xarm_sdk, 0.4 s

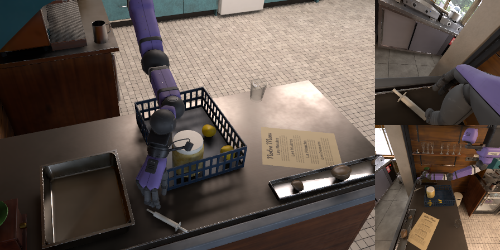R 761 -115 108, 11 9 -99, 74 -68 2, 37, tips 15 21 122, 24 74 123, 6 74 123, -9 32 78, -18 32 70. Base. Camera 1417 -253 1008, -70 24 -67, 31 95 1
arm.set_servo_cartesian([761.5, -115.1, 107.8, 178.9, -7.8, 47.5])
arm.set_gripper_position(342)
arm.move_thumb(15.3, 21.3, 122.1)
arm.move_index(23.9, 73.9, 123.1)
arm.move_middle(5.9, 73.5, 123.0)
arm.move_ring(-8.7, 31.7, 78.1)
arm.move_little(-18.4, 32.3, 70.1)
base.move(0.0, 0.0, 0.0)

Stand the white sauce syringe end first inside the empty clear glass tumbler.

arm.set_servo_cartesian([761.4, -115.2, 79.0, 178.9, -7.8, 47.5])
arm.set_gripper_position(343)
arm.move_thumb(15.2, 21.5, 122.1)
arm.move_index(24.0, 73.5, 123.2)
arm.move_middle(5.9, 73.7, 123.1)
arm.move_ring(-8.7, 31.6, 77.6)
arm.move_little(-18.0, 32.9, 70.3)
base.move(0.1, 0.0, 0.0)
